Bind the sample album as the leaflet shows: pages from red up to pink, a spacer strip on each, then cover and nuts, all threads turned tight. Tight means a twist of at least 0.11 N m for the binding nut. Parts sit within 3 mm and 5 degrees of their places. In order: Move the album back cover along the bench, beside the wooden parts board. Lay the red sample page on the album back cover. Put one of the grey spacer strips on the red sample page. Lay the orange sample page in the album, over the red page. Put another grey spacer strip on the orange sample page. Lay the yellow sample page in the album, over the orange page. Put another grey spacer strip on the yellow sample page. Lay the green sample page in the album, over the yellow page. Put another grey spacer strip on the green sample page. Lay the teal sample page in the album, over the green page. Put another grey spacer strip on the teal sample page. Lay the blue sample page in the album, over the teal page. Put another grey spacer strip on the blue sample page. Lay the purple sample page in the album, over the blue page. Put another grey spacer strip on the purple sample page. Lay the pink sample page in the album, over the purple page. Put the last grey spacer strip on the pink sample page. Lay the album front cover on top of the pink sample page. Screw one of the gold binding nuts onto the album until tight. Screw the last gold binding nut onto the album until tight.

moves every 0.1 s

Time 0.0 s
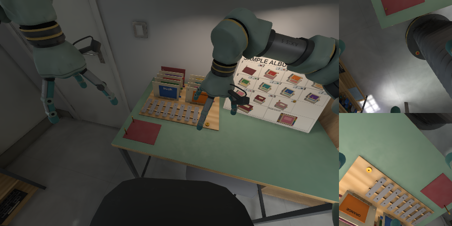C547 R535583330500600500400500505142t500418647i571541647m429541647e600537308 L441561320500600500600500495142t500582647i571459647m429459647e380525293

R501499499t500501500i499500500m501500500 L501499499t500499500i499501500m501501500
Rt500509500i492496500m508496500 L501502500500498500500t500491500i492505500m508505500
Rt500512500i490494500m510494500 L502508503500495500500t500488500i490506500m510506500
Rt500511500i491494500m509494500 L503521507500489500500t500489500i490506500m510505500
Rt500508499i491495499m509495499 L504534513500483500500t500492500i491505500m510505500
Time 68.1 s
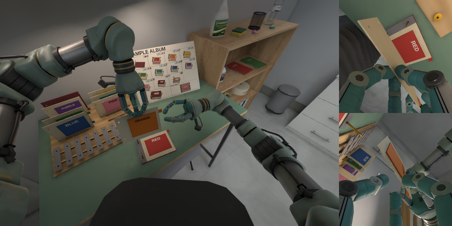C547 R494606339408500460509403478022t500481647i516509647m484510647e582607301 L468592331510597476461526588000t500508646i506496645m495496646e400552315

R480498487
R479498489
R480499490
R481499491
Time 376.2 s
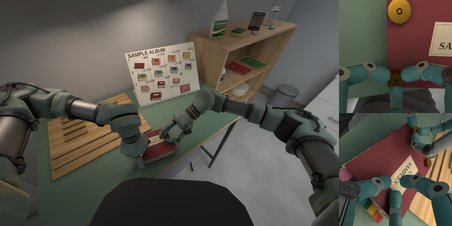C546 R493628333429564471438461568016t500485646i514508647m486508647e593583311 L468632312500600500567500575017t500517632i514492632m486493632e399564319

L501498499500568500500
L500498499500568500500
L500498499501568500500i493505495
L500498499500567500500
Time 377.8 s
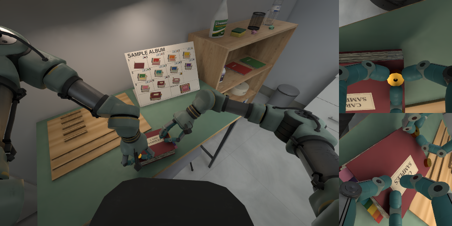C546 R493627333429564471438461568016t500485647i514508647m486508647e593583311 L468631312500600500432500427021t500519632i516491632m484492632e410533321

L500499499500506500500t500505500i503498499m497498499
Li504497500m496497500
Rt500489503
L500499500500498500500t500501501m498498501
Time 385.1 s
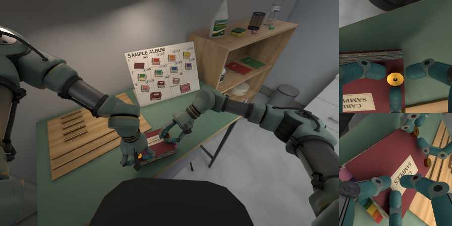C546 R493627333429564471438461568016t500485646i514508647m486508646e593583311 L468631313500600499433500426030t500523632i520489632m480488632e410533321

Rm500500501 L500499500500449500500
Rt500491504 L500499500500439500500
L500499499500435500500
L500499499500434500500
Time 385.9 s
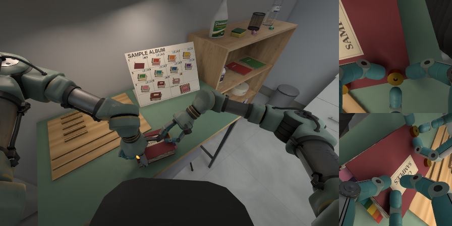C546 R493628333429564471438461568016t500485646i514508647m486508647e593583311 L468632313501600500570499429031t500524632i520488632m479488632e403547321

L500500499500434500500
L500499499500434501500
L500499499500434500500
L500499500500434500500
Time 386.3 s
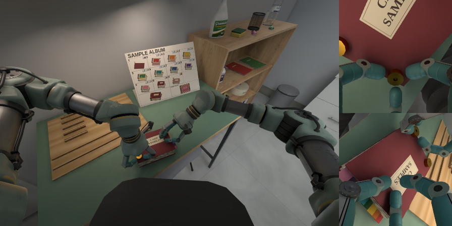C546 R493628333429564471438461568016t500485646i514508647m486508647e593583311 L468632312500600500600500491031t500524632i520488632m479488632e401555320

Rt500490504m499499500 L500499499500434500500
L500499499500434500500
L500499499500433500500
L500499499500433500500
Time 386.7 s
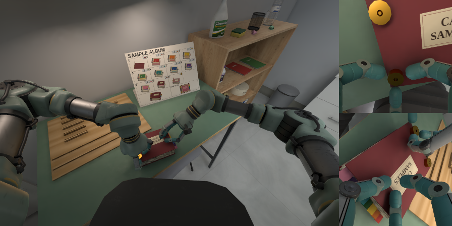C546 R493627333429564471438461568016t500485646i514508647m486508647e593583311 L468632313501600500568500573031t500524632i520488632m479488632e399563319

L501499499500434500500e499520497
L501499499500434501500
L500500499499434500500
L500500500500434500500
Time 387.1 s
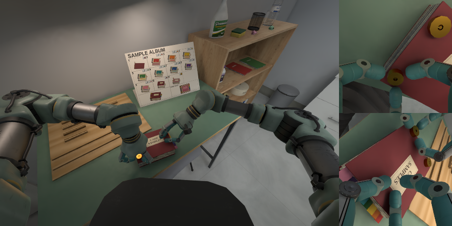C546 R493628334429564471438461568016t500485646i514508647m486508647e593583311 L468632312500600500495500600031t500524632i520488632m479488632e398571318

L500499499500434500500
L500499499500434501500
L500499499500434500500t500496500i497502500m503502500
L500499500500434500500t500489500i491506500m509505500
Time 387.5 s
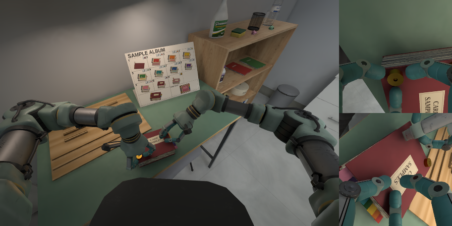C546 R493628334429564471438461568016t500485646i514508647m486508647e593583311 L468632313500600500424500565030t500523632i520488632m480489632e398579316

L501499499500437500500t500496498i494504497m506503497
L501499499500456500500t500499500i498501500m502501500
Rm499500500 L501500499500478500500t500500499i496502498m504502498
L500499500t500491496i488506493m512507493
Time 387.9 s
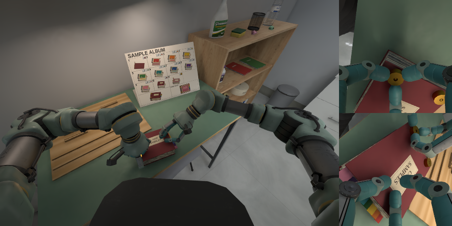C546 R493628334429564471438461568016t500485646i514508647m486508647e593583311 L468632313500600500401500512019t500518632i515492632m485491632e399585314

Lt500485491i480511484m520511484
Lt500489493i484509488m515509488
Rm499500500 L500499499500504500500t500489493m516510488
L500499499500523500500i483510487
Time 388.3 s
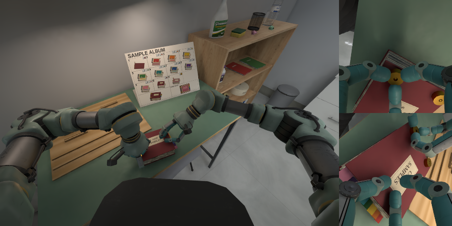C546 R493628334429564471438461568016t500485646i514508647m486508646e593583311 L468632313500600500401500513016t500516631i514492632m486492631e399585314

L500499499500545500500t500488492i482510486m517510487
L500500499500562500500m517510486
L500500499500567500500t500487491i481510484m518511485
L500500499500568500500t500485489i479512481m520512482
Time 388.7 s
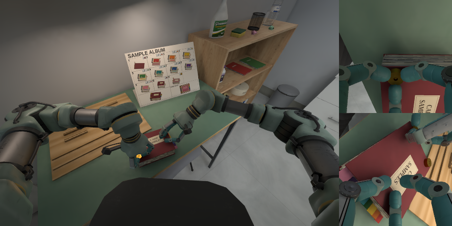C546 R493628334429564471438461568016t500485646i514508647m486508646e593583311 L468632313500600500427500569016t500516631i514492632m486492632e398578316

L500500499500568500500i478512481m521513481
Rt500491503m499501500 L500499500500568500500
L500499500500568500500
L500499500500568500500
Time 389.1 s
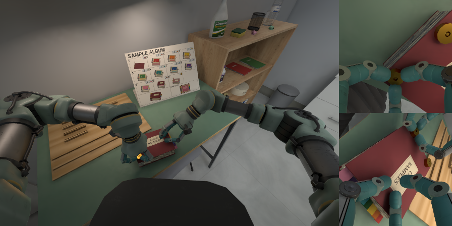C546 R493628334429564471438461568016t500485646i514508647m486508646e593583311 L468632313500600500491500600016t500516631i514492632m487492632e398570318

L500499499500568499500
Rm499500501 L500499499500568499500
Rt500490504 L500499500500568499500
L500499500500568500500
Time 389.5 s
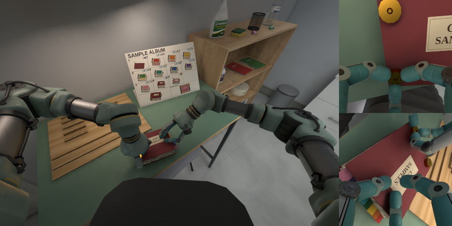C546 R493628334429564471438461568016t500485646i514508647m486508646e593583311 L468632313500600500574500567016t500516632i514493632m487492632e399562319

L500499500500568500500
L500499499501568500500e508474504
L500499499500568500500
L500499499500568500500
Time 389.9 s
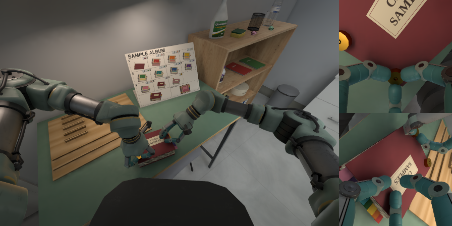C546 R493628334429564471438461568016t500484646i514508647m486508647e593583311 L468632313500600500600500490016t500516632i514493632m487492632e401554320

L500500499500566500500
R501505498m500499500 L500499499500556500500
L501499499500544500500
L501499499500536500500
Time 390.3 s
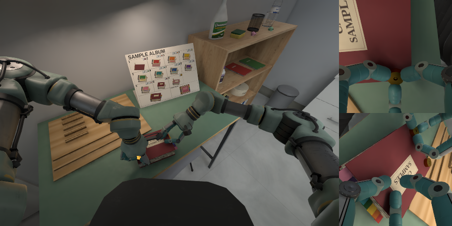C547 R497626334429564470437461568016t500484646i514508647m486508647e596580311 L472630313500600500570500428016t500516632i515493632m487491632e407544321

L500499499500533500500
R501504498 L500499499500533500500
L500499499500533500500
L500499499500533500500
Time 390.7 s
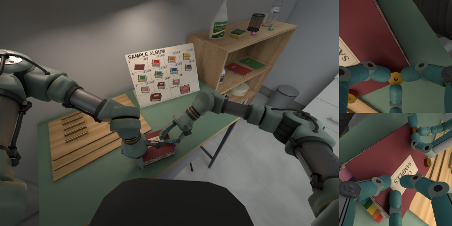C547 R497626334429564470437461568016t500485646i514508647m486508647e596580311 L472630313500600500536500407016t500517632i513492632m486493632e409541322

L500500499500531500500
L500499499500491500500
hold
Li480515480m523509480
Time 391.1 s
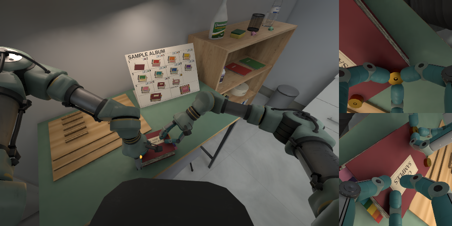C547 R497626334429564470437461568016t500485646i514508647m486508647e596580311 L472630313500600500531500405016t500516632i512490632m485494632e409540322

hold
hold
Rt500491504 L500499499500509500500
L500499499500518500500i481516480m523508481
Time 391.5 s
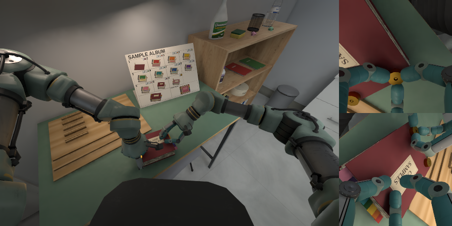C547 R497626334429564470437461568016t500485646i514508647m486508647e596580311 L472630313500600500532500405016t500516631i512490632m485494632e409541322

L500499499500525500500
L500499499500527500500
L500499499500528500500t500485489i482517480m524507480
L500499499500526500500
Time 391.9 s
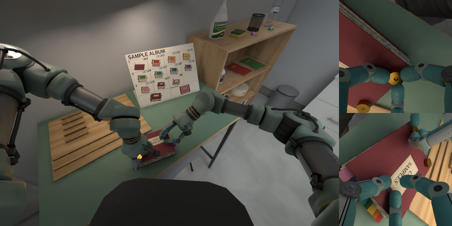C547 R497626334429564470437461568016t500485646i514508647m486508647e596580311 L472630313500600500501500400016t500516631i512490632m485495632e411538322

L500499499500518500500
Rt500490503 Li482518480m525506480
L500499499501503500500
L500499499500500500500
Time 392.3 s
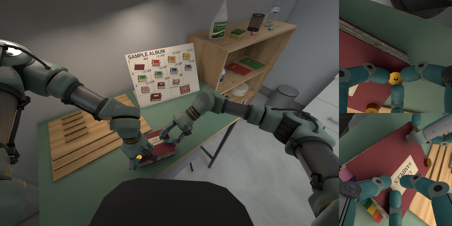C547 R497626334429564470437461568016t500485646i514508647m486508647e596580311 L472630313500600500486500401016t500516631i512490632m485494632e411536322

hold
hold
L500499499500500500500i482519480m525506481
Rm499500500
L500499499500501500500
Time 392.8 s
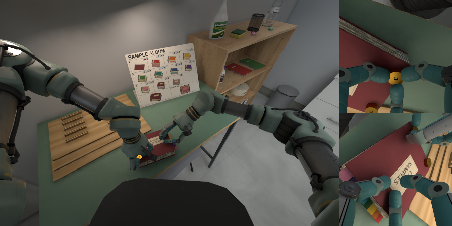C547 R497626334429564470437461568016t500485646i514508647m486508646e596580311 L472630313500600500487500401016t500516632i513491632m485494632e411536322

L500499499500506500500
L500499499500511500500i482519479m525505480
L500499499500516500500
L500499499500497500500
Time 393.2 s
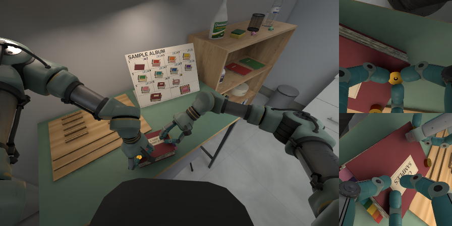C547 R497626334429564470437461568016t500485646i514508647m486508646e596580311 L472630313500600499475499403016t500516632i512490632m485495632e412535322

hold
Rm499501501
Li482520479m525504481
hold
Lt500490494i488513489m514505490
Rm499500500 Lt500498499i497503499m503500499
Lt500501500i501500500m499499500
Lt500503500i502499500m498498500
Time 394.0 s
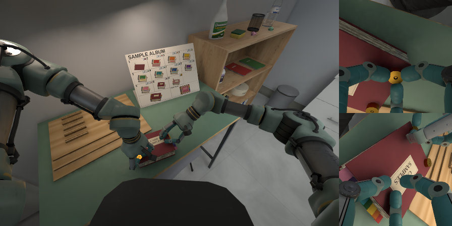C547 R497626334429564470437461568016t500485646i514508647m486509647e597580311 L472629313500600499485499401016t500517632i513491633m486494632e411536322

Lt500504500i504498500m497498500
Lt500507500i506496500m494496500
Rt500490504 Li506497500m493495500
Rm499499500 Lm496496500
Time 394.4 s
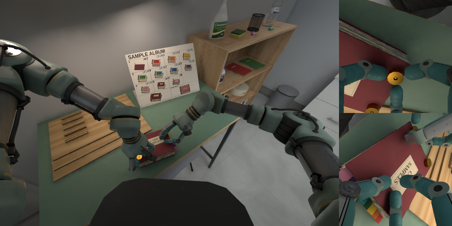C547 R497626334429564470437461568016t500485646i514508647m486509647e596580311 L472630313500600499484499401026t500522632i518489632m482491632e411536322

Lt500501500
Lt500500501i501500500
R502502499 L500497499t500500501
R506497500 L500492499
R513489503 L498484500
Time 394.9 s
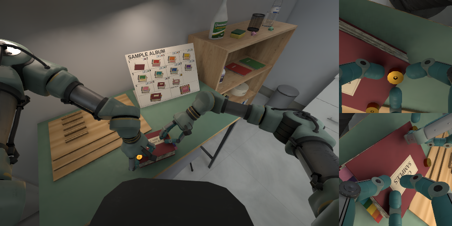C547 R497625334429564470437461568016t500484646i514508647m486508647e597580311 L472629313500600499484499401032t500524633i521488632m479488632e411536322

R524477508m501500500 L492476501
R533467512t500495502 L483470504
R538462514t500504499 L471469506
R537466513t500508497 L459471509
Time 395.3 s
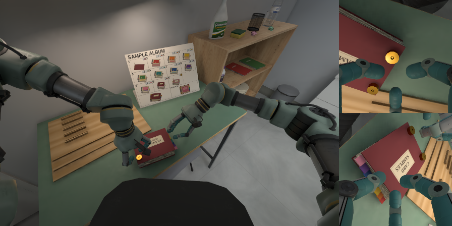C547 R507616337429564471437461568021t500476650i514508647m486508647e603574309 L467620314500600500484500401032t500524633i521488632m479488632e404528316

R529474511 L449475512
R518483507 L445479513e447500457
R508491503t500502499 L448483513e453506460
L457486510e463511467
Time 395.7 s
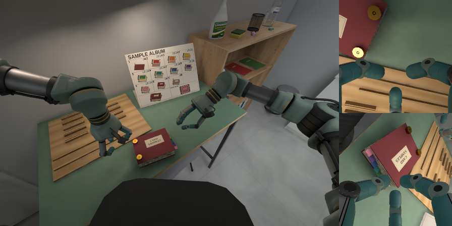C547 R515609341429564471437461568017t500483647i514508647m486508647e607569308 L449612319501600499484499401032t500524633i521488632m479488632e386527301

L469489507e476508477
L481493504e485508486
hold
L498498500
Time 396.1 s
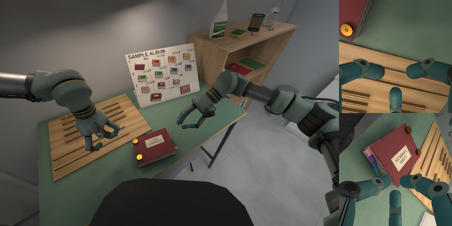C547 R515609341429564471437462568016t500484647i514508647m486508647e607569308 L440610321500600499484499401032t500524633i521488632m479488632e379529294

hold
hold
hold
hold
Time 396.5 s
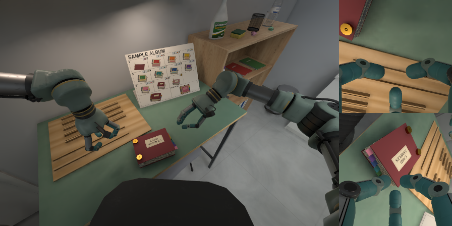C547 R515609341429564471437462568016t500484647i514508647m486508647e607569308 L440610321500600499484499401032t500524633i521488632m479488632e378529294

hold
hold
R500499499
hold
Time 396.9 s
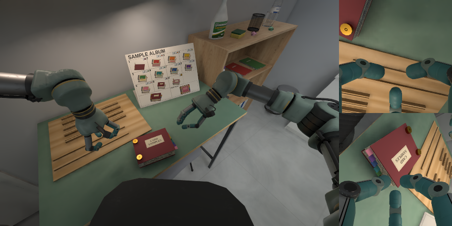C547 R515609341429564471437462568016t500484647i514508647m486508647e607569308 L440610321500600499484499401032t500524633i521488632m479488632e379529294

hold
hold
hold
hold
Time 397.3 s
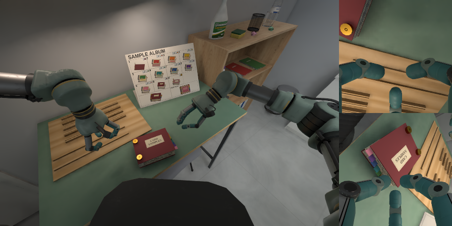C547 R515609341429564471437462568016t500484647i514508647m486508647e607569308 L440610321500600499484499401032t500524633i521488632m479488632e379529294

done
